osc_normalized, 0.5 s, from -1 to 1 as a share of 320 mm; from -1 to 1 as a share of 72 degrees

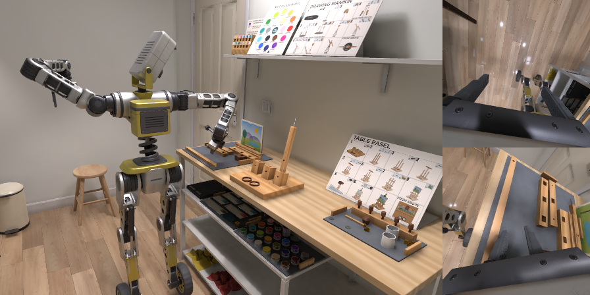R -45 -383 87, 65 -23 -73, 30 -80 52, 34. L 382 315 329, 0 0 -100, 0 -100 0, 110. Base. Camera -1483 486 612, 81 -51 -29, -53 -85 3

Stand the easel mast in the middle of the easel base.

[0.243, 0.045, -0.037, 0.256, -0.138, -0.124, 0.38, 0.000, 0.000, 0.000, 0.000, 0.000, 0.000, -1.00, 0.002, 0.000, 0.000]
